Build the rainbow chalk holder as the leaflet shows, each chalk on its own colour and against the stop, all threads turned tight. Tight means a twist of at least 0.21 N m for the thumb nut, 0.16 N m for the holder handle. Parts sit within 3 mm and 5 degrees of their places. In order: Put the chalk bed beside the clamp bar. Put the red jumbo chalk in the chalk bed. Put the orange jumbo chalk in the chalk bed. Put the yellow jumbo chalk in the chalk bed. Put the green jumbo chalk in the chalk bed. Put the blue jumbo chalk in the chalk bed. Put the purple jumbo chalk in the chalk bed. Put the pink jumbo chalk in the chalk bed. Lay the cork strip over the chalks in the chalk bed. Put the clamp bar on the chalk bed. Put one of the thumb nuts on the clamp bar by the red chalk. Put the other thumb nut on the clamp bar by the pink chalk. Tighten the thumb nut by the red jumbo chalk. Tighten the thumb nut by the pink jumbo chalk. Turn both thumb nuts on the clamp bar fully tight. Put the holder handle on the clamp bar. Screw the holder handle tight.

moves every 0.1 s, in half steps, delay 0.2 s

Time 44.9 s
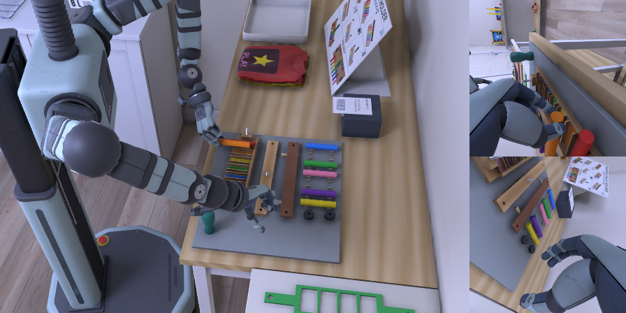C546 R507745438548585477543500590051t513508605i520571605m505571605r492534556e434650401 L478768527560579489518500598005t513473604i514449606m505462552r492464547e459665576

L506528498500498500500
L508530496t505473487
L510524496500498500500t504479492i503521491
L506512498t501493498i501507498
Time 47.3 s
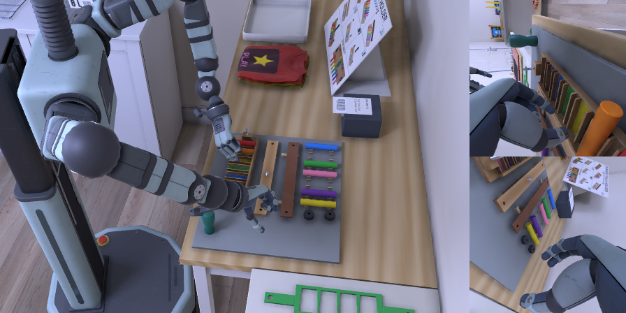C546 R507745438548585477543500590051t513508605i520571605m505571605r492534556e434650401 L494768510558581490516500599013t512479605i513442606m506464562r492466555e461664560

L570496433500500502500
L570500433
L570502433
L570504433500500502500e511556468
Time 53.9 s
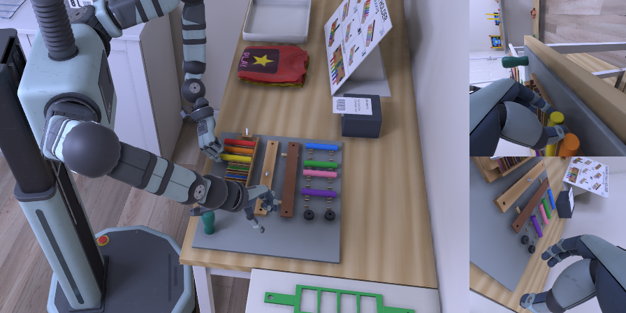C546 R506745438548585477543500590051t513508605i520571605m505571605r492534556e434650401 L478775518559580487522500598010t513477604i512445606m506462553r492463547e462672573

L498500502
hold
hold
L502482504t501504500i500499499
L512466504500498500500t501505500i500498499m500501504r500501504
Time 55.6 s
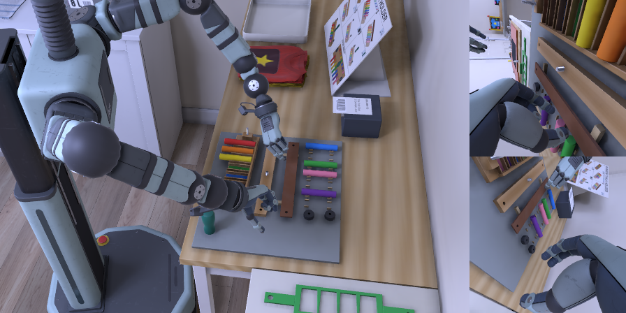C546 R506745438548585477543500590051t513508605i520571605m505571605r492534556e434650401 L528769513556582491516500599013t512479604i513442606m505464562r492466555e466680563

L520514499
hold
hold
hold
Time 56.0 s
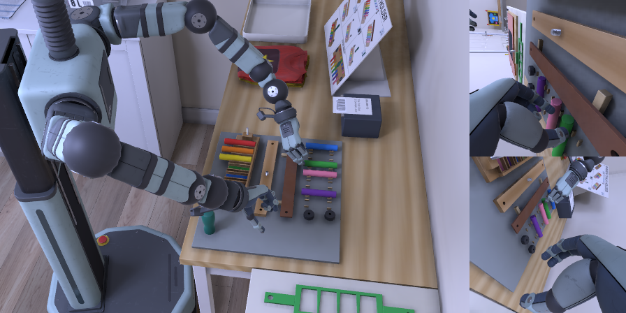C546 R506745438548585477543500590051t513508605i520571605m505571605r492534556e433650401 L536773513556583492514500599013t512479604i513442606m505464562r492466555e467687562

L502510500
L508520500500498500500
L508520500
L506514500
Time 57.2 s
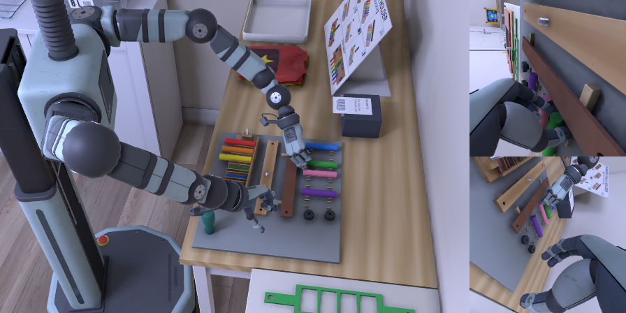C546 R506745438548585477543500590051t513508605i520571605m505571605r492534556e433650401 L538777512556583492513501599009t513477605i513447606m505464562r492466555e467694561

Lt500495499i501507498
Lt501486495i503517494m500500498r500500499
Lt502476490i505526488m500500497r500500497
Lt503473488i506528486
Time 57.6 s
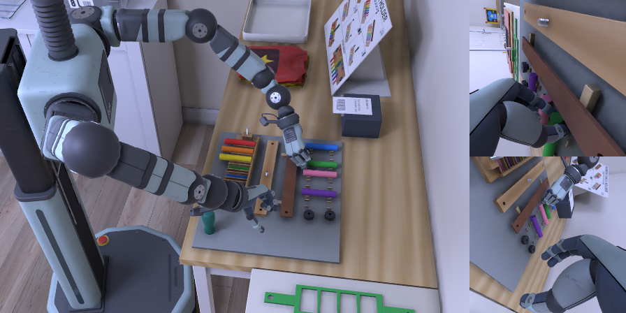C546 R506745438548585477543500590051t513508605i520571605m505571605r492534556e434650401 L538777512556583492513500599006t513475605i513448606m505463562r492466555e467694561

Lt502476490i504524488m500500497r500500498
Lt501485495i503516494r500500498
Lt501489496i502513495m500500497r500500498
Lr500500498
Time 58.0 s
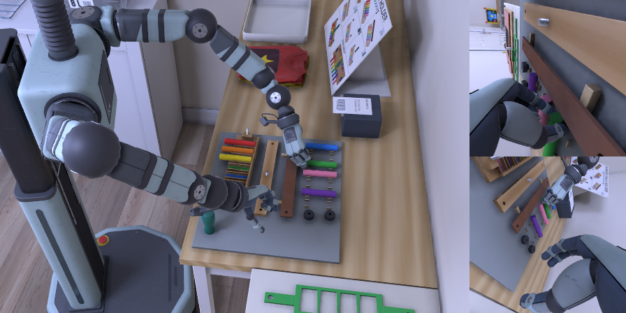C546 R506745438548585477543500590051t513508605i520571605m505571605r492534556e434650401 L538777512556583492513500599005t513474604i514450605m505463559r492466552e467694561

L498494502m500500497r500500498
L498472502t502487496i502512496r500500498
L490450502
L462442501500500498500m500499498r500499498
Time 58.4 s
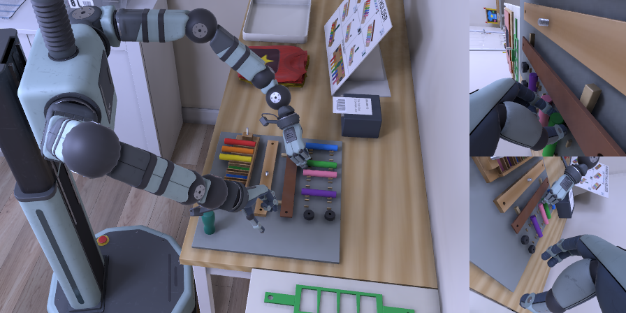C546 R506745438548585477543500590051t513508605i520571605m505571605r492534556e434650401 L538777512556583492513500599006t513475604i513450605m505463555r492466549e467691561

L434446500500502498500e487412515
L414460499t501485496i501514495e483422519
L404478500498502498500t502483494i502517493r500499499
L398488500498504498500t501485495i502515494m500500499
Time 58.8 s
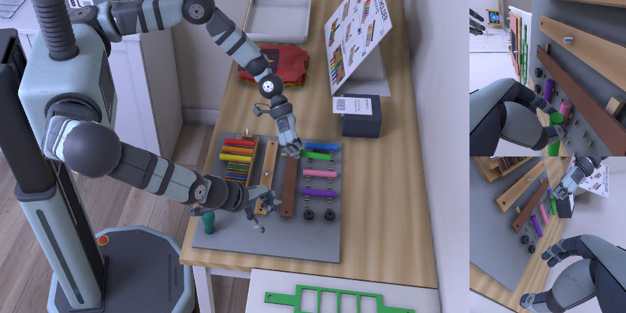C546 R506745438548585477543500590051t513508605i520571605m505571605r492534556e433650401 L529765512557582492514500599006t513475604i514450606m505462553r492465547e464673564

L398492500t501487496i502513495
L398496500500502498500t502485495i503515494
L398498500500502498500t501486496i502514495
L398500500500504498500t501487497i502512496
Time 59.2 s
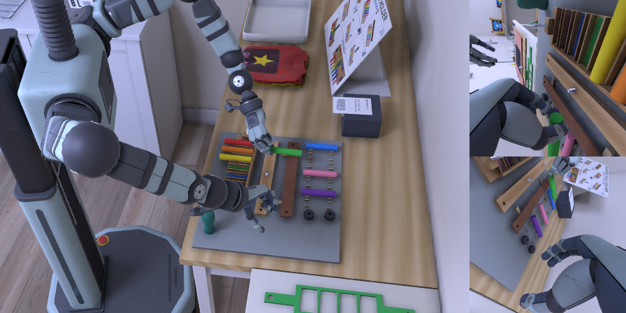C546 R506745438548585477543500590051t513508605i520571605m505571605r492534556e433650401 L508763512558581490516501599006t513475604i513450605m505462552r492464547e460663565

L400504500
L400506500500502498500t501487496
L408508499500502498500i502513495
L438518498
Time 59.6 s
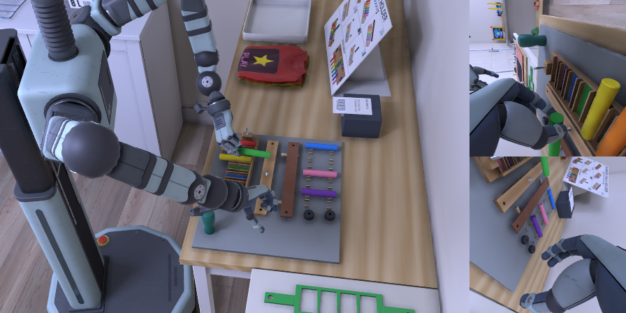C546 R506745438548585477543500590051t513508605i520571605m505571605r492534556e433650401 L486763511559580489518500598006t513475605i513450606m505462552r492464547e459660566

L470526497500502500500
L490520498
L496506500
hold
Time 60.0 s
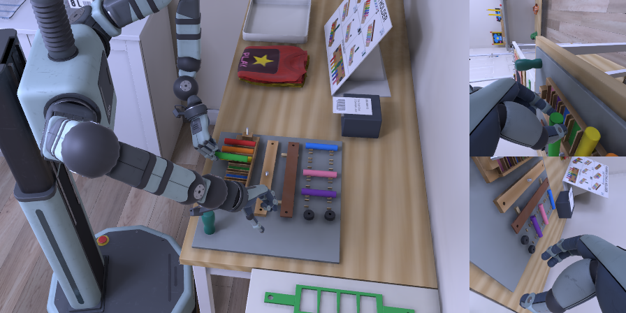C546 R506745438548585477543500590051t513508605i520571605m505571605r492534556e433650401 L475768511559580489519500598006t513475604i513450605m505462552r492464547e461665566

hold
L502514502498502500500
L506530500498504500500
L508532500
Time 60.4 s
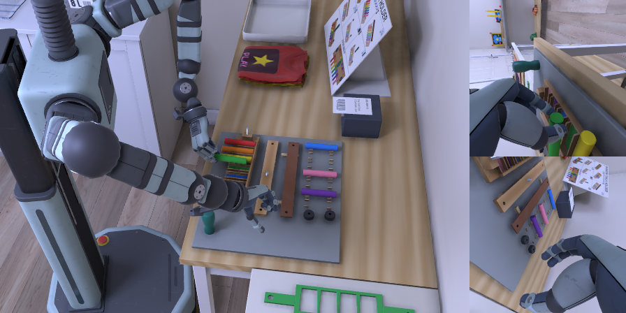C546 R506745438548585477543500590051t513508605i520571605m505571605r492534556e433650401 L475768511559580488520500598006t513475604i513450605m505462552r492464547e462667567

L508524500t501490497i502509497
L504512500t500497499i500503499
Lt500501500i499500500
Li499500500
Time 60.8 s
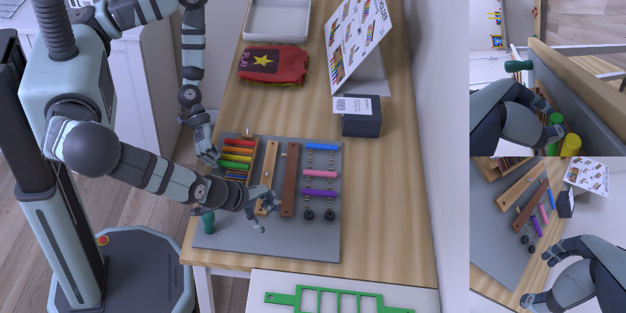C546 R507745438548585477543500590051t513508605i520571605m505571605r492534556e433650401 L477775510559580487521501598007t513475604i513449605m505462552r492464547e464673567

Lt500501500i500499500
hold
Lt500502500i500498500
Li500499499
hold
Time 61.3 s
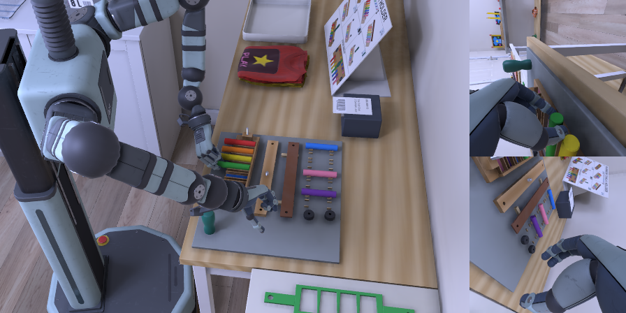C546 R506745438548585477543500590051t513508605i520571605m505571605r492534556e433650401 L477775510559580487521501598009t513477604i513447606m505462552r492464547e464673567

hold
Lt501502500
hold
Lt501503500
L498496504t501505500i500498500
L504482510t500505500
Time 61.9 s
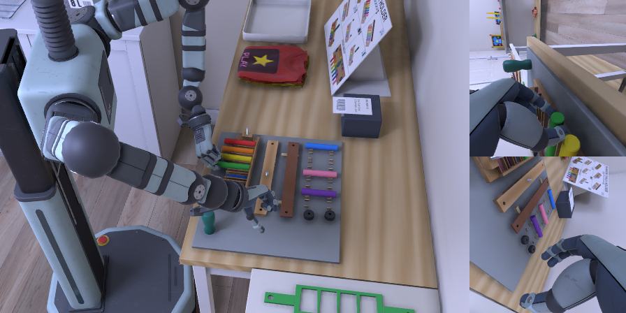C546 R506745438548585477543500590051t513508605i520571605m505571605r492534556e433650401 L477775510559580487521501598010t513477604i513447605m505462552r492464547e464673566

L517466519t500505501
L549470528500498502500
L583482531t500501501i500499501m500500502r500501501
L601488532500498502500t500497500i500498501m500501505r500501504
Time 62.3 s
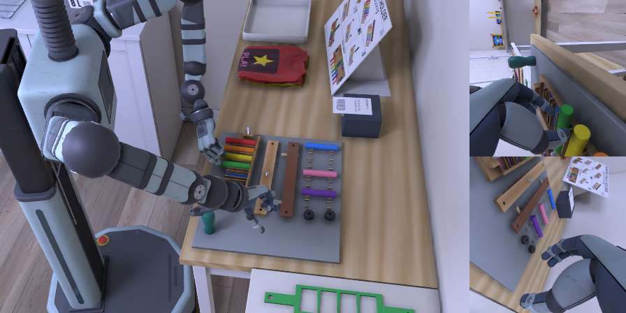C546 R506745438548585477543500590051t513508605i520571605m505571605r492534556e433650401 L482770514559580487520501598016t514482605i513445605m505462552r492464547e461666569

L601490534500496502500t499496499r500501504
L599494534500496502500t499497500m500500504r500501505
L599496534500498502500t499498500m500500503r500501505
L601500534500498502500m500499503
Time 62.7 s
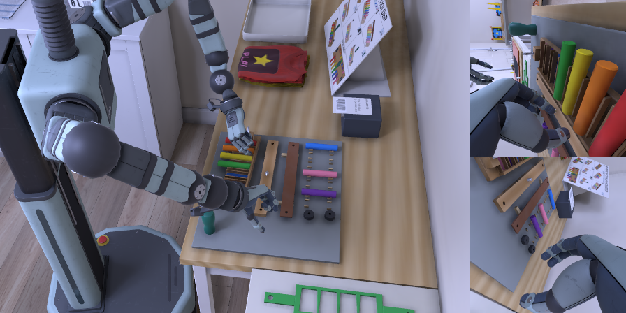C546 R507745438548585477543500590051t513508605i520571605m505571605r492534556e433650401 L505768521557581489518501598014t513479604i513443606m505463557r492466551e461667571

L601504534500496502500m500500502
L599506532m500500502r500500501
L595508531500498500500
L577518521500498500500m500500502
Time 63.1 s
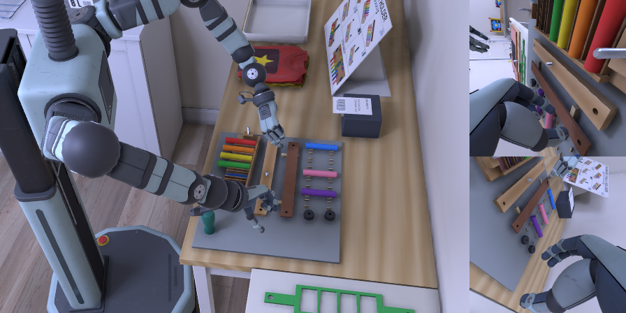C546 R506745438548585477543500590051t513508605i520571605m505571605r492534556e433650401 L527769528556582490516501599013t513479605i513443606m505463560r492466555e464677572

L550524512
L524514505
hold
L498498500
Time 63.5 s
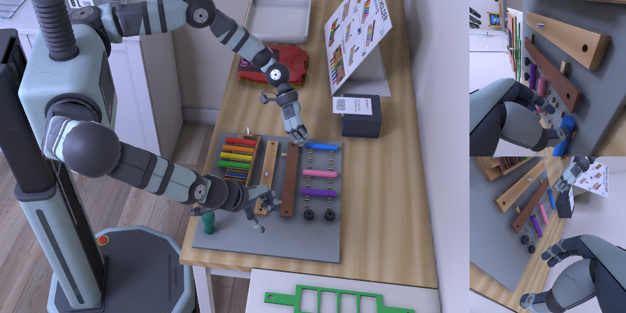C546 R507745438548585477543500590051t513508605i520571605m505571605r492534556e433650401 L539773531555583491515501599013t512479605i513443606m505463562r492466555e466691572

hold
hold
L502508500500498500500
L504518498
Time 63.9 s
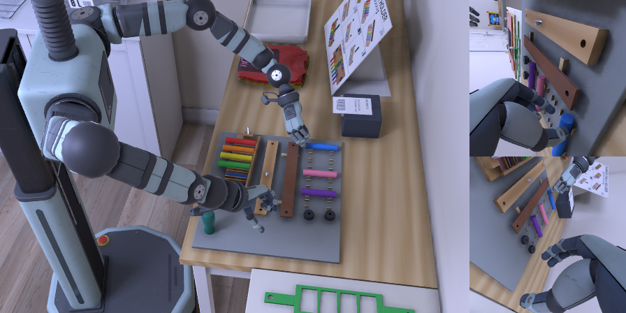C546 R506745438548585477543500590051t513508605i520571605m505571605r492534556e433650401 L539773531556582491515501599013t512479605i513443606m505463562r492466555e466691572

L506520498
L504516500
L502508500
hold
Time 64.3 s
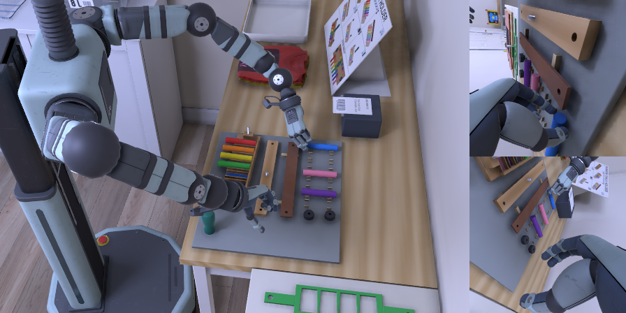C546 R506745438548585477543500590051t513508605i520571605m505571605r492534556e433650401 L541777530556583491514501599013t512479605i513443606m505463562r492466555e466696571

L496498502502498500500
L496498502t500498500i500503500
L498498500500500500500t500495500i500506500
Lt500495500i500506500
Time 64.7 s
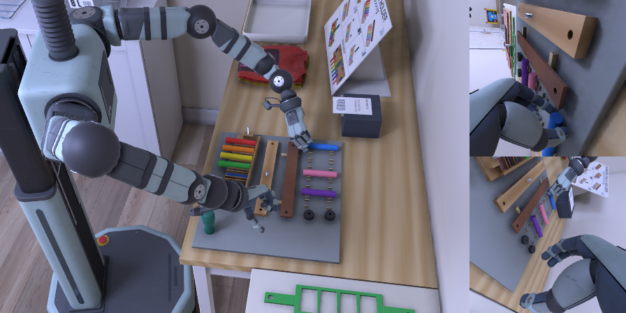C546 R506745438548585477543500590051t513508605i520571605m505571605r492534556e433650401 L541777530556583492514500599012t513478605i513443606m505463562r492466555e466696570

Lt500495500i500507500
Lt500498499i500503499
L498498502t501489496i502512495m500500499r500500499
Lt502478492i504522490m500500497r500500498
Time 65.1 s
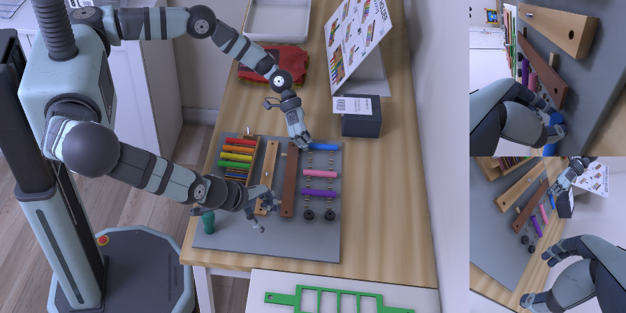C546 R506745438548585477543500590051t513508605i520571605m505571605r492534556e433650401 L541777530556583492514500599007t513476605i513448606m505463562r492466555e466697570

Lt503472488i505527487r500500497
Lm500500497
Lm500500497r500500498
Lt503476490i504523489r500500498
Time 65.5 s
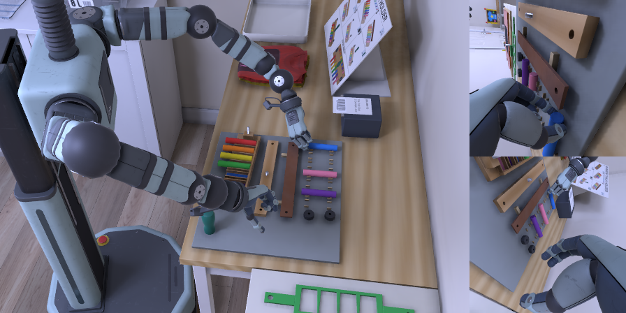C546 R506745438548585477543500590051t513508605i520571605m505571605r492534556e433650401 L541777530555583492514500599005t513474604i514450605m505463559r492466552e466696570

Lt502484495i502516494m500500497r500500498
Lt502488497i502512496r500500498
L498494502m500500498r500500498
L496470500t501487496m500500498r500499498
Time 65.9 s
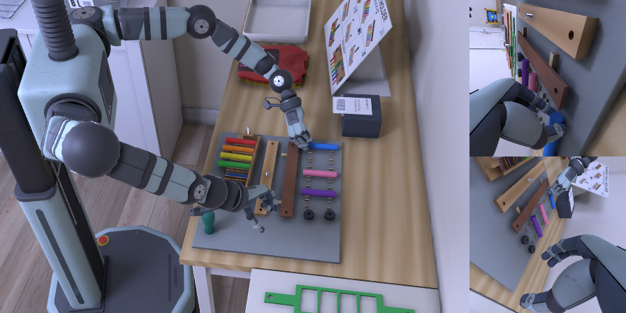C546 R506745438548585477543500590051t513508605i520571605m505571605r492534556e433650401 L541777530556583492514500599006t513475605i513450605m506463556r492466550e466696570

L488444496m500500498
L455438486500502498500m500499498e492410506
L421450475e486402507
L403466470500502498500r500499499
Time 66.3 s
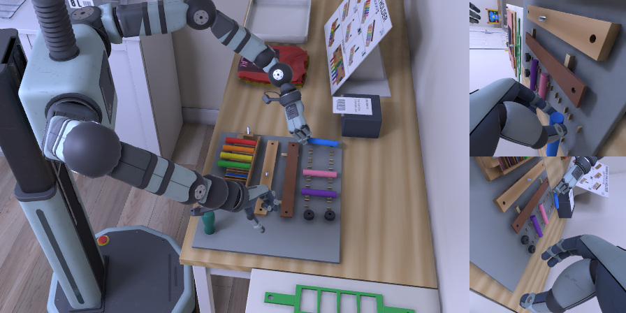C546 R507745438548585477543500590051t513508605i520571605m505571605r492534556e433650401 L538768529556582492515500599006t513474605i514449606m506463553r492465548e465684571

L397482468t502484495i502515494
L395490464498502498500t502481493i502518492
L395494464498504498500t502479492i503520491r500499500
L395496464t503476490i505522490
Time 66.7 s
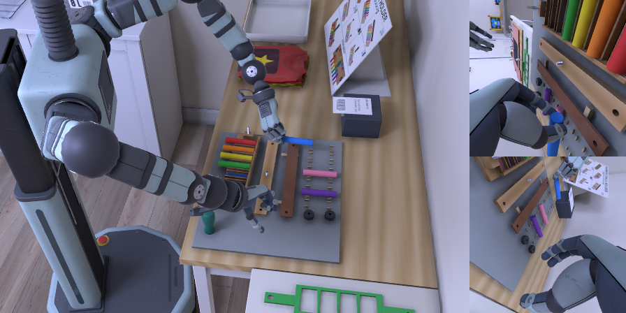C546 R506745438548585477543500590051t513508605i520571605m505571605r492534556e433650401 L516763521558581491516500599006t513474604i513450605m506462553r492464547e461667570

L395498464500504500500t503478491i504521491
L395500464t501487496i501513495r499500499
L397502464500502498500t501488496i502512496e500494488
L397504466500504498500e503504486
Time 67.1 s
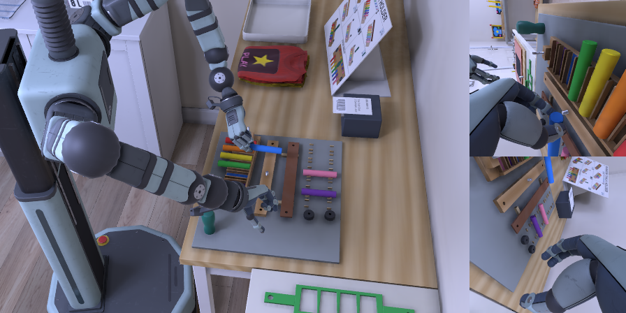C546 R506745438548585477543500590051t513508605i520571605m505571605r492534556e433650401 L494763513558581489518500598006t513474604i513449605m506462553r492464547e459660566

L403508468
L433518472
L465526479500502498500
L486520489
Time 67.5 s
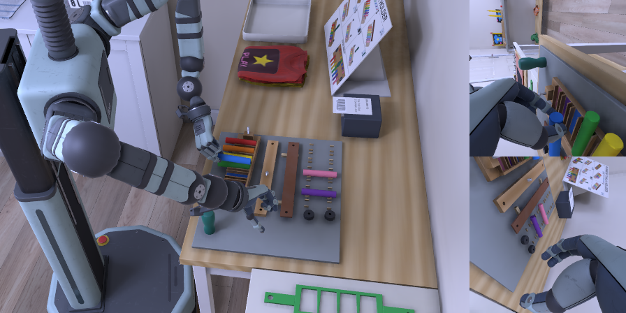C546 R506745438548585477543500590051t513508605i520571605m505571605r492534556e434650401 L475765506558580488520500598006t513474604i513449605m506462553r491464546e460662562

hold
hold
hold
L504514502498504500500
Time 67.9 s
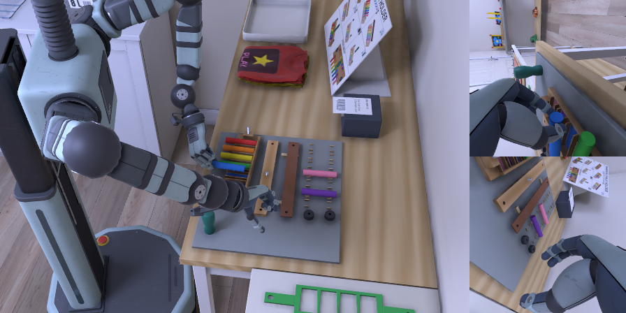C546 R507745438548585477543500590051t513508605i520571605m505571605r492534556e434650401 L473768504559580488521500598006t513474604i513449605m506462553r491464546e462665560

L510530502498508500500
L510532502
L508524502500504498500t501491498i502510497
L502512500t500497499i500503499
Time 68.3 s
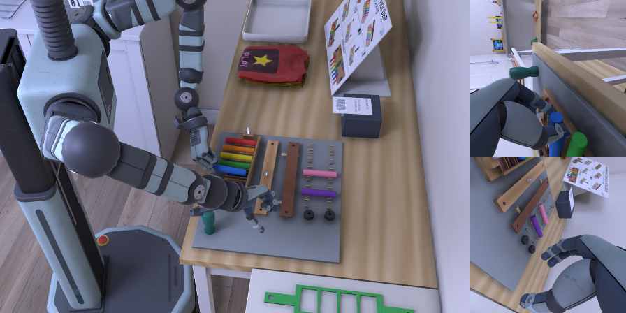C546 R507745438548585477543500590051t513508605i520571605m505571605r492534556e434650401 L475773504558580485524501597006t513474604i513449605m506462553r491464546e463671561

Lt500500499i500499500
L498498502t500501500
hold
Lt501501500i500499500
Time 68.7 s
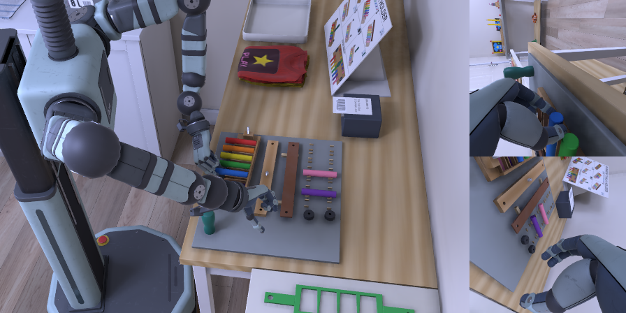C546 R506745438548585477543500590051t513508605i520571605m505571605r492534556e434650401 L475775504559579484525500597008t513476604i513447606m506462553r491464546e464672561

Lt500502500
Li499499499
Lt500503500
hold
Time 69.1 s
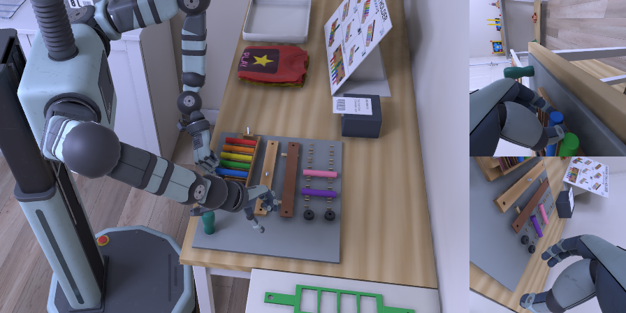C546 R506745438548585477543500590051t513508605i520571605m505571605r492534556e434650401 L475775504559579484525500597009t513476604i513446606m506462553r491464546e464672561

Lt500504500
hold
Lt500501501i500501500m500502510r501502509
Lt500494499i501507498m500502508r501502508
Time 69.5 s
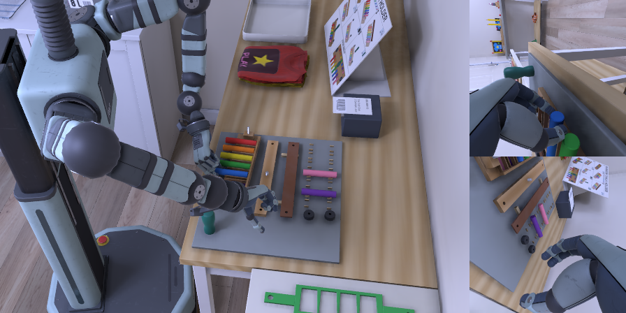C546 R506745438548585477543500590051t513508605i520571605m505571605r492534556e434650401 L475775504559579484525500597010t513477603i513446605m506462553r491464546e464672561

L500496502t501490498i502510497m500500502r500501505
L502482500t500494499i501505499m500499501r500500501
L512466494500498502500t499500500i500499500m500500502r500500501
L543470484500496502500t499504501i499495501m500500502r500500502
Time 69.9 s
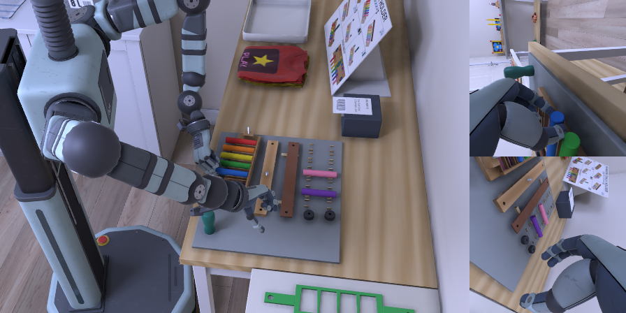C546 R507745438548585477543500590051t513508605i520571605m505571605r492534556e434650401 L476773504559579484525500597006t513474604i513448604m506463559r492466554e463671561

L577482477500496502500i499495501m499500502
L591488473500496502500
L593490473500496502500i500499500
L593494473500496502500m500500501
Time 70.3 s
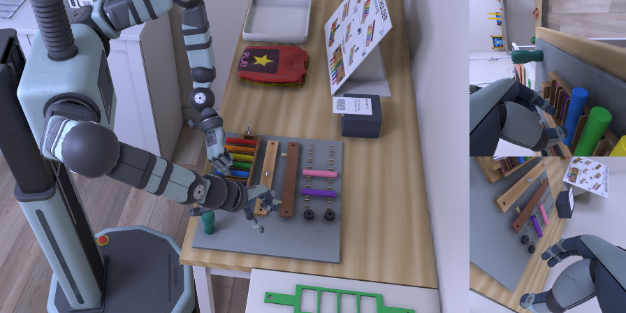C546 R506745438548585477543500590051t513508605i520571605m505571605r492534556e434650401 L490768499558580487522500597012t512478605i513443605m505464562r492466555e462666557

L593496473500496502500
L593500473500496502500
L591504473500496502500
L591506473500494502500
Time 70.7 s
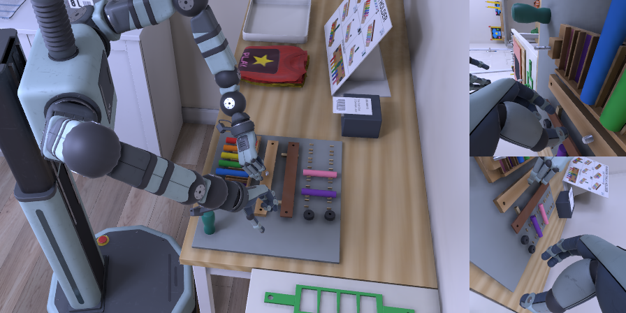C546 R506745438548585477543500590051t513508605i520571605m505571605r492534556e434650401 L511768493556582489519500598012t512478605i513443605m505464563r492466555e463671552

L587508473
L567516482
L542522490500498498500
L520514497
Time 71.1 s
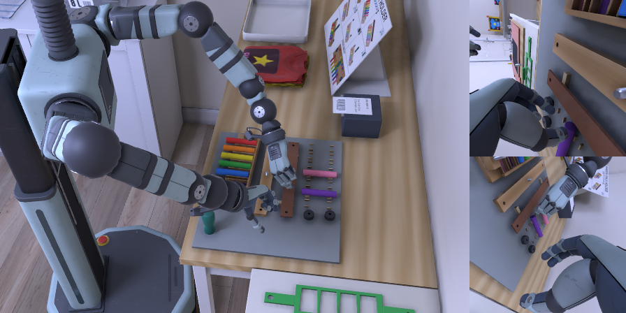C546 R507745438548585477543500590051t513508605i520571605m505571605r492534556e434650401 L529771487555583490517501599012t512478605i513443605m505464563r492466555e466685547

hold
hold
hold
L504508500
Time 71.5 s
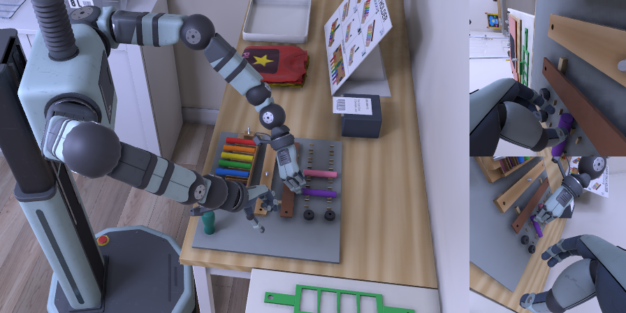C546 R506745438548585477543500590051t513508605i520571605m505571605r492534556e433650401 L532773486556583491516500599012t512478605i513443605m505464563r492466555e466689546

L508518498500498500500
L508522498
L506516500
hold
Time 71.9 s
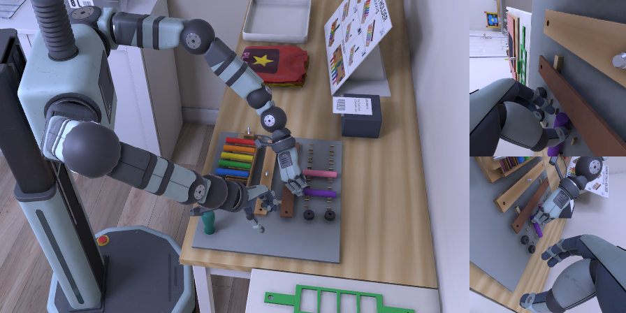C546 R507745438548585477543500590051t513508605i520571605m505571605r492534556e434650401 L534776486556583491515500599012t512478605i513443605m505464563r492466555e466694545

L498500500
Lt501498500i500501500
Lt501494500i500504500
Li500504500
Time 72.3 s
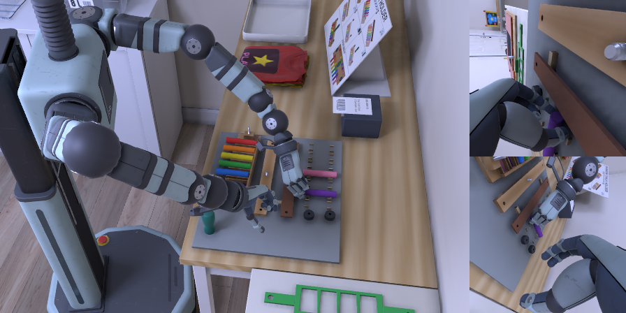C546 R506745438548585477543500590051t513508605i520571605m505571605r492534556e434650401 L534777486556583491515500599012t512478605i513443605m505464563r492466555e465696545

Lt500500499i500505500
Lt500502500i500505500
Lt501489497i501509497m500500499r500500499
Lt502478493i503518493m500500497r500500497
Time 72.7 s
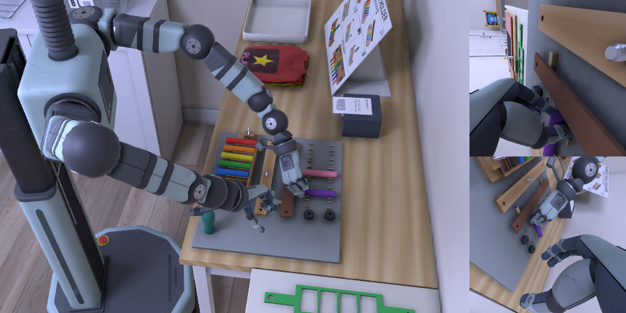C546 R506745438548585477543500590051t513508605i520571605m505571605r492534556e434650401 L534777485556583491515500599008t513477604i513448606m505464563r492466555e465696545

Lt503470488i505524488
Lt503472488i505524488m500500497r500500498
Li505525487m500500497r500500498
Lr500500498
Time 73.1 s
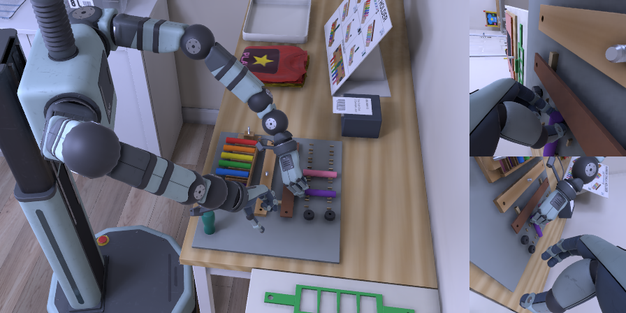C546 R506745438548585477543500590051t513508605i520571605m505571605r492534556e434650401 L534777486556583491515500599004t513473604i513449605m505463559r492466552e465696545

Li505525488m500500497r500500498
hold
L498494502i505524488m500500497r500500498
L494470504
L482444505
L446446510498502498500i505525487m500499498r500499498e499418522
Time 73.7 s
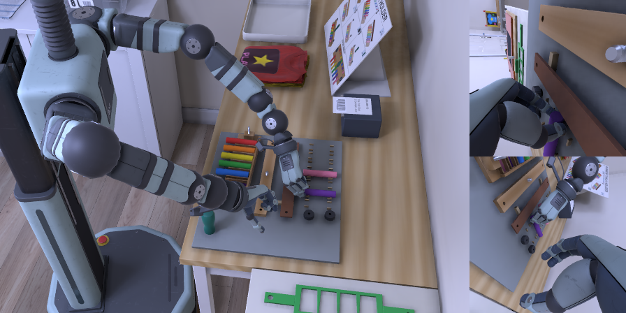C546 R506745438548585477543500590051t513508605i520571605m505571605r492534556e434650401 L534776486556583491515500599004t513473604i513449605m505463555r492466549e466693545

L409466517
L391480522500502498500
L387488520500502498500
L387494520500504498500
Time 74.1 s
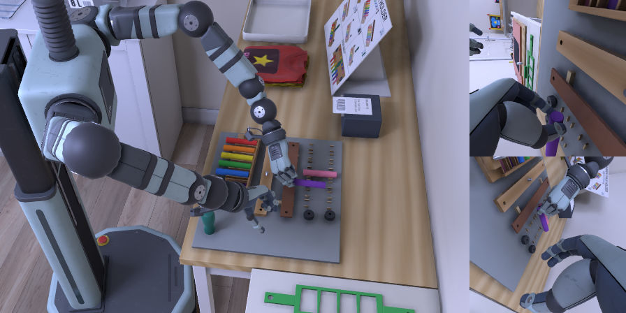C546 R506745438548585477543500590051t513508605i520571605m505571605r492534556e433650401 L521767488557582490516501599005t513473604i513449605m505462553r492465547e464674549

L389494520
L389494522500504498500e489466514
L387494520e493478516
L387494520500502498500
